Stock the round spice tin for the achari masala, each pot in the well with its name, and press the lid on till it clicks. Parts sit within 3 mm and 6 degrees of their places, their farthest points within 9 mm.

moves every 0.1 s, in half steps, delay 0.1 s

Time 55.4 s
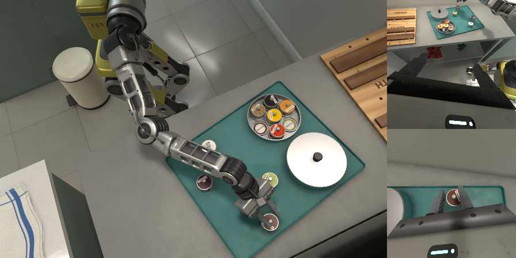C564 R539763298554569451432500426032e448734363 L509699523516558420401513490110e471724600

hold
R500512500
R500526500
R500536500
R500536500
R500530500
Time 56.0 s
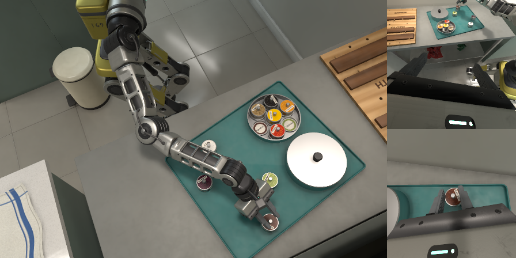C564 R539768298554569451433500426032e449736364 L509699522516558420401513490110e471724600

R500520500
R500510500
hold
hold
R500500500500500500468
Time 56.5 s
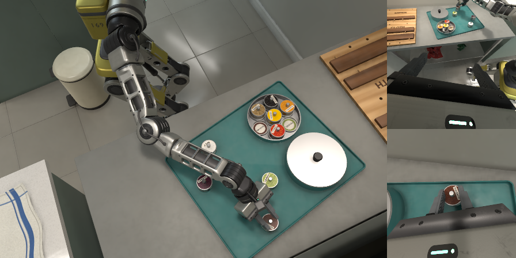C564 R539772298554569451433500426032e449737365 L509699523516558420401513490110e471724600

hold
hold
hold
R500496500
R500486500
